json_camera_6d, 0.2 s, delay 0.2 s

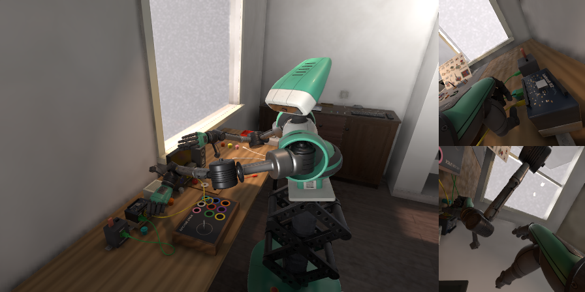R -179 5 1132, -97 20 -12, 13 7 -99, 96, tips 15 -12 123, 21 106 124, 4 106 125, -13 107 122, -28 104 102. L -288 301 1031, -24 96 17, 24 -11 97, 5, tips 17 -32 108, 18 -61 108, 6 -43 73, -10 -40 65, -21 -38 58. Base. Camera 746, 0 -91 -41
{"right": {"position": [-0.179, 0.005, 1.132], "rotation": [0.194, 0.977, 0.092, 0.134, 0.067, -0.989], "gripper": 0.096, "thumb": [0.015, -0.012, 0.123], "index": [0.021, 0.106, 0.124], "middle": [0.004, 0.106, 0.125], "ring": [-0.013, 0.107, 0.122], "little": [-0.028, 0.104, 0.102]}, "left": {"position": [-0.288, 0.301, 1.031], "rotation": [-0.941, -0.273, 0.198, 0.236, -0.114, 0.965], "gripper": 0.005, "thumb": [0.017, -0.032, 0.108], "index": [0.018, -0.061, 0.108], "middle": [0.006, -0.043, 0.073], "ring": [-0.010, -0.040, 0.065], "little": [-0.021, -0.038, 0.058]}, "base": [0.000, 0.000, 0.000]}

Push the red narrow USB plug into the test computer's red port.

{"right": {"position": [-0.179, 0.005, 1.131], "rotation": [0.194, 0.977, 0.093, 0.133, 0.068, -0.989], "gripper": 0.096, "thumb": [0.015, -0.012, 0.123], "index": [0.021, 0.106, 0.124], "middle": [0.004, 0.106, 0.125], "ring": [-0.013, 0.107, 0.122], "little": [-0.028, 0.104, 0.102]}, "left": {"position": [-0.249, 0.254, 0.989], "rotation": [-0.931, -0.287, 0.225, 0.271, -0.134, 0.953], "gripper": 0.010, "thumb": [0.017, -0.029, 0.106], "index": [0.017, -0.065, 0.108], "middle": [0.006, -0.044, 0.074], "ring": [-0.010, -0.040, 0.066], "little": [-0.021, -0.039, 0.059]}, "base": [-0.001, 0.000, 0.001]}
